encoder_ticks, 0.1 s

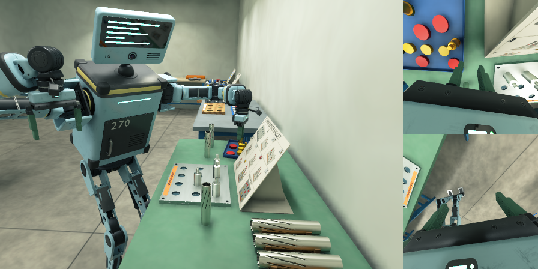R joints 144 80 -86 121 -67 114 -133, 346 -392 317, 1 1 -100, -1 -100 -1, 110. L joints 105 75 -77 106 89 -95 52, 449 433 140, -1 0 -100, 35 -94 -1, 32. Torso joints 427. Base. Camera 1167 -651 542, -64 71 -29, 73 68 2
3683,2953,1067,3421,1284,3345,535,110,3242,2896,1167,3254,3058,972,2635,32,427,0,0,2048

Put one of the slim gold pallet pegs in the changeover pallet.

3683,2953,1067,3421,1284,3345,535,110,3232,2930,1177,3207,3052,976,2554,32,427,0,0,2048
